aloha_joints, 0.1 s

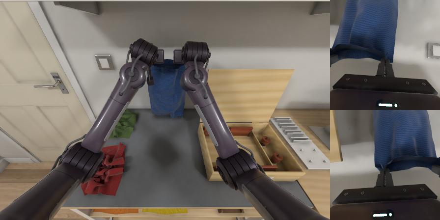R joints 52 -2 -25 88 29 -74 -3, 741 -89 1222, 90 0 -43, 1 100 1, 2. L joints 56 4 -31 86 4 -76 27, 742 58 1222, 90 -1 -43, 1 100 0, 2. Torso joints 746. Base. Head 0 42. Camera 141 0 1463, 74 0 -67, 0 -100 0
[0.969, 0.070, -0.541, 1.509, 0.074, -1.327, 0.471, 0.02, 0.900, -0.033, -0.444, 1.527, 0.506, -1.297, -0.055, 0.02, 0.746, 0.000, 0.000, 0.000, -0.001, 0.734]

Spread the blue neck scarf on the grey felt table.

[1.005, 0.059, -0.526, 1.494, 0.068, -1.332, 0.462, 0.00, 0.941, -0.040, -0.433, 1.510, 0.498, -1.307, -0.057, 0.01, 0.746, 0.000, 0.000, 0.000, 0.000, 0.734]
